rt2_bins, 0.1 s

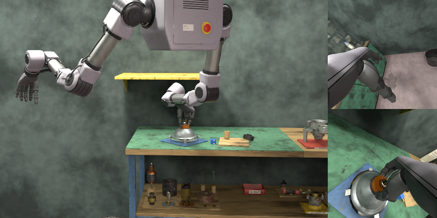R 461 -364 96, 0 0 -100, 35 -94 0, 44, tips 11 15 124, 23 73 126, 5 75 125, -12 41 57, -27 39 52. L 595 425 275, 0 0 -100, -100 0 0, 96, tips 15 12 123, 26 -105 124, 5 -106 125, -16 -106 122, -40 -102 103. Base. Camera -1390 1046 530, 81 -56 -15, -57 -82 0

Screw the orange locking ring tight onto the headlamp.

0 128 128 128 128 128 128 176 128 128 128 128 128 128 128 128 128 128 128 128 128 128 128 128 128 128 128 128 128 0 128 128 128 128 128 128 128 128 128 128 128 128 128 128 128 128 128 128
